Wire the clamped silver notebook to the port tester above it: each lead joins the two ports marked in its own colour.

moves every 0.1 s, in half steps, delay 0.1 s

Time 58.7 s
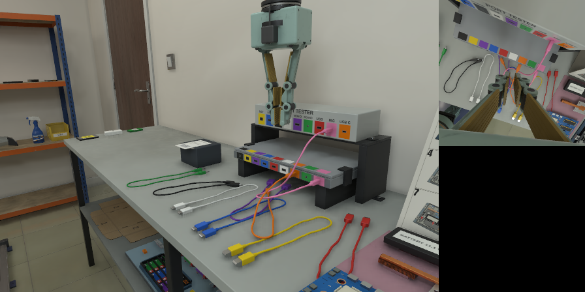C515 R537531443501600500586500449000e428405423

R475502546499426502500
R476504544499450502500
R483502530502474501500
R494500513502490501500
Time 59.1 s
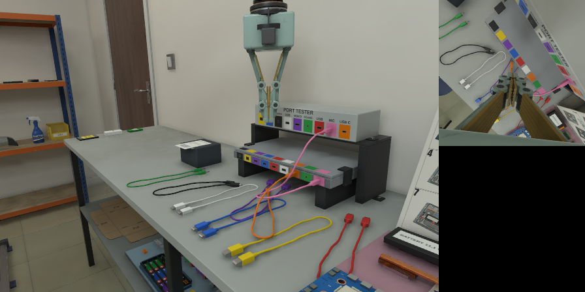C515 R533531451501600499599499488000e425404427

hold
hold
hold
R494526495500500500512
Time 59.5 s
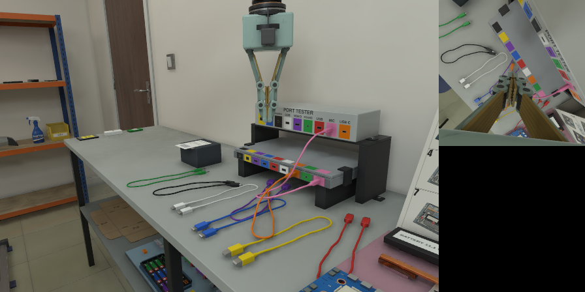C515 R533531451500600500599500489000e425404427

R488556487
R487584480
R485596477
R487604480
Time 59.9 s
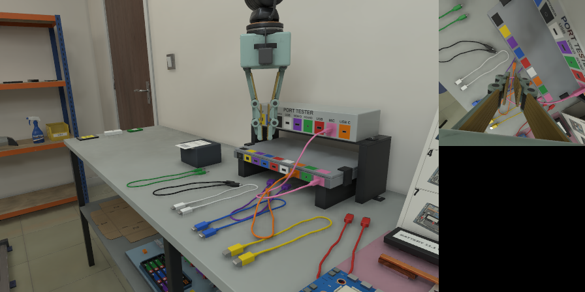C515 R529551447500600500599500489012e429407426

R489604486
R495598493
R499586497
R500566500
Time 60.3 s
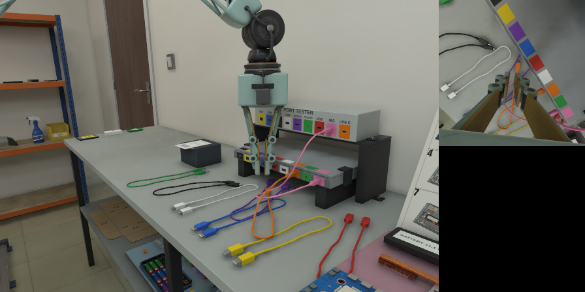C515 R528570446499600500599500489012e436414427

R501546498
R511528492
R519522485
R518524487
